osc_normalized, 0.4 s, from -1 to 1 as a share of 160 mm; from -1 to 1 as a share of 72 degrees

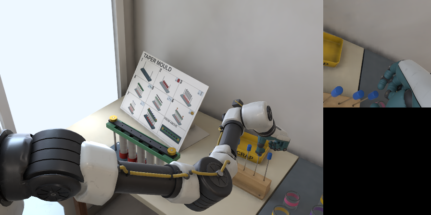R 382 -763 975, 0 0 -100, 42 -91 0, 14, tips 17 27 107, 18 67 108, 6 44 74, -10 40 66, -22 39 60. Base. Camera -426 -314 1729, 82 -10 -56, -11 -99 1

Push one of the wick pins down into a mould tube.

[-0.020, -0.046, -0.002, -0.001, 0.000, -0.007, 0.71, 0.000, 0.000, 0.000, 0.000, 0.000, 0.000, 0.000, 0.000, 0.000, 0.000, 0.000, 0.000, 0.000, 0.000, 0.000, 0.000, 0.000, 0.000]
